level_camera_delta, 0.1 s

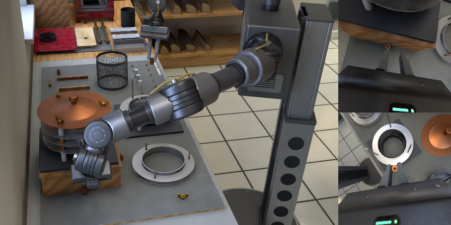R -41 792 1687, -9 87 -49, -99 -1 16, 15. L -205 927 1085, -13 81 58, 97 -1 22, 26. Base. Camera 1019, 2 53 85, 100 -3 0

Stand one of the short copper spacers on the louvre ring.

R541500453500492499485 L476524510499500500500 B500500500
